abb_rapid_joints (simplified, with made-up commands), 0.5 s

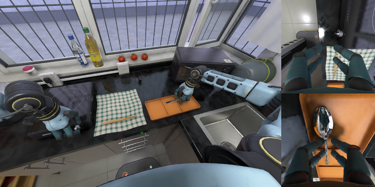R joints 66 76 -79 98 -89 74 17, 443 -378 24, 0 16 -99, -100 -5 -1, 15, tips 19 -16 131, 19 15 131, -19 15 131, -19 -16 131. L joints 126 69 -123 136 -82 82 62, 342 231 140, 0 0 -100, 100 0 0, 26, tips 19 21 131, 19 -21 131, -19 -21 131, -19 21 131. Torso joints 675. Base. Head -14 50. Camera 128 -19 551, 62 -16 -77, -24 -97 0
T_ROB_R: MoveAbsJ [65.6,76.4,-79.5,97.8,-88.8,74.4,16.6], v10, fine, tool0;
T_ROB_R: g_MoveTo 14.9;
T_ROB_R: Set_thumb [18.6,-15.9,131.0];
T_ROB_R: Set_index [18.6,15.3,131.2];
T_ROB_R: Set_middle [-18.6,14.8,131.3];
T_ROB_R: Set_ring [-18.6,-15.5,131.1];
T_ROB_L: MoveAbsJ [125.6,69.5,-123.4,135.9,-81.5,81.9,62.4], v10, fine, tool0;
T_ROB_L: g_MoveTo 25.7;
T_ROB_L: Set_thumb [18.6,20.9,131.0];
T_ROB_L: Set_index [18.6,-21.0,131.0];
T_ROB_L: Set_middle [-18.6,-21.0,131.0];
T_ROB_L: Set_ring [-18.6,21.1,131.1];
Set_torso [675.4];
Set_base [0.0,0.0,0.0];
Set_head [-14.0,50.0];

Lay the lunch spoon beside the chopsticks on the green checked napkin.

T_ROB_R: MoveAbsJ [64.3,76.8,-78.3,93.0,-80.5,73.1,9.2], v40, fine, tool0;
T_ROB_R: g_MoveTo 13.9;
T_ROB_R: Set_thumb [18.6,-13.4,130.9];
T_ROB_R: Set_index [18.6,13.1,131.2];
T_ROB_R: Set_middle [-18.6,13.0,131.2];
T_ROB_R: Set_ring [-18.6,-13.3,131.0];
T_ROB_L: g_MoveTo 25.9;
T_ROB_L: Set_thumb [18.6,21.0,131.0];
T_ROB_L: Set_index [18.6,-20.7,130.9];
T_ROB_L: Set_middle [-18.6,-20.7,130.9];
T_ROB_L: Set_ring [-18.6,20.8,130.8];
Set_base [-0.1,0.0,0.0];
Set_head [-14.2,50.0];
